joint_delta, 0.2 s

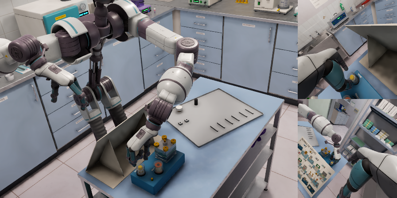R joints 106 106 -65 125 104 -71 1, 447 -499 465, -1 1 -100, 94 35 0, 119, tips 21 -14 152, 30 130 154, 6 130 155. L joints 99 0 -96 71 105 -50 -37, 634 -343 146, -1 0 -100, 19 98 0, 23, tips 21 -28 153, 22 -88 155, 9 -54 93. Torso joints 511. Base. Camera 1390 -997 1075, -60 60 -53, 74 67 -8

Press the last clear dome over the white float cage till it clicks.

Rt500500500i500500500m500500500 L500500500500500500500495t500496500i500505500m500500499 B500500500
